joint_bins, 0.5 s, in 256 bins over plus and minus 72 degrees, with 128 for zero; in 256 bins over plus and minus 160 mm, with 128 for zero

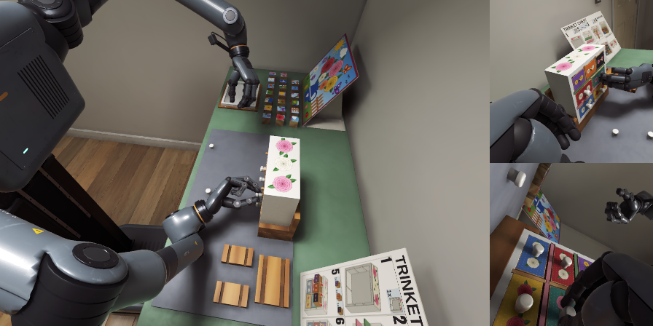R joints 68 32 -126 82 -61 -78 85, 570 3 142, 100 -3 -3, 4 94 34, 7, tips 17 35 123, 25 60 125, 6 58 124, -14 43 56. L joints 68 96 -83 105 142 -47 -34, 501 303 240, -27 -32 -91, -76 65 0, 25, tips 17 -26 123, 25 -67 125, 6 -67 124, -13 -40 66. Torso joints 747. Base. Camera 547 -357 719, -1 64 -77, 100 4 2

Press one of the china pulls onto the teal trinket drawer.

128 127 129 123 128 131 132 0 128 133 125 128 125 127 128 127 127 128 128 128 128 127 128 127 128 128 128 67 128 128 128 128 128 128 128 128 128 128 128 128 128 128 128 128
